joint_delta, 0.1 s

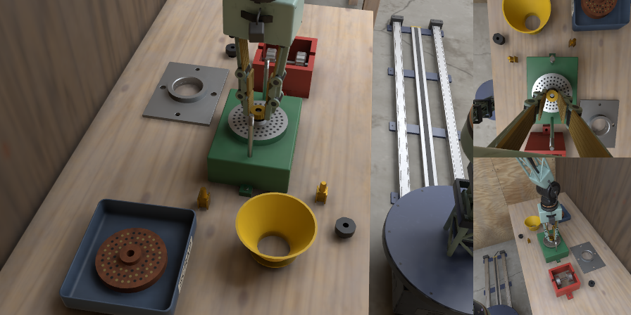R joints -24 37 118 0 26 123, 639 275 946, 0 0 -100, 99 -14 0, 30. Torso joints 164. Camera 543 1009 1555, 13 -69 -72, -98 -19 1

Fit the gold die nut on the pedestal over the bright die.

R500501498501501694486
